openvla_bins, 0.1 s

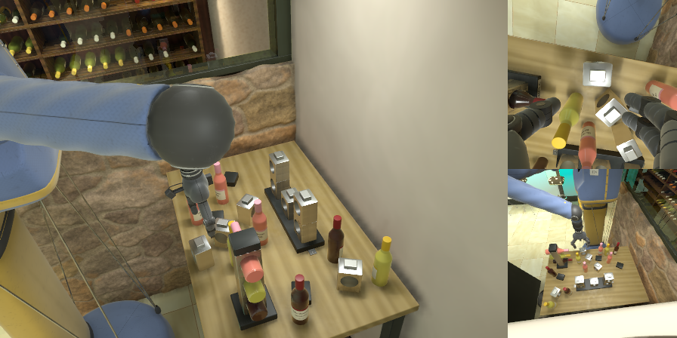R -148 150 1163, 11 78 62, -42 -53 74, 91, tips 0 -58 176, 15 56 178, -15 56 178. Base. Camera 1010, -8 -79 -61

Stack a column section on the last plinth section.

122 139 135 127 126 129 153 128 128 128 128 128 128 128 128 128 128 128 128
